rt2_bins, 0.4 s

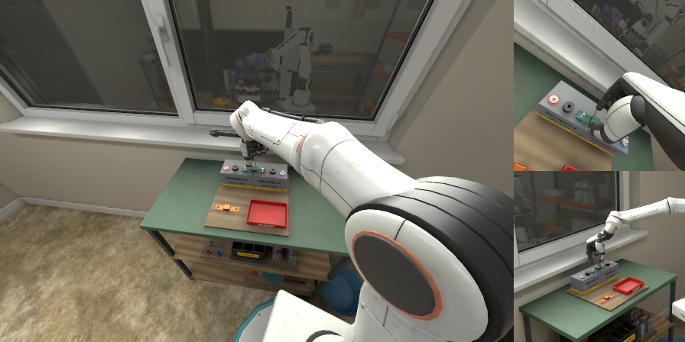R 523 451 165, 0 0 -100, 95 30 0, 19, tips 22 38 177, 22 96 178, 9 61 105, -14 57 94, -30 55 85. Camera 16 192 644, 66 30 -69, 41 -91 0

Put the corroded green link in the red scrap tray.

0 130 121 124 128 128 128 218 128 128 128 128 128 128 128 128 128 128 128 128 128 128 128
